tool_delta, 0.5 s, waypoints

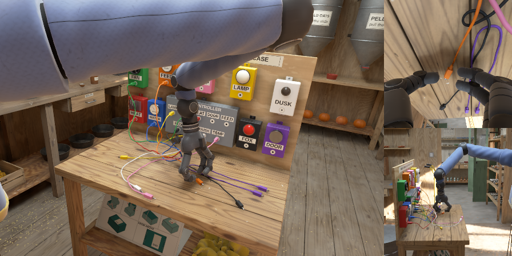R 62 517 813, 22 96 -17, 62 -1 78, 35, tips 0 -29 159, 15 28 160, -15 28 160. Base. Camera 542, 3 37 93, 100 -8 0

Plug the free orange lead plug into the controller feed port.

R503501506500501500491t500506500i500495500m500496500 B500500500
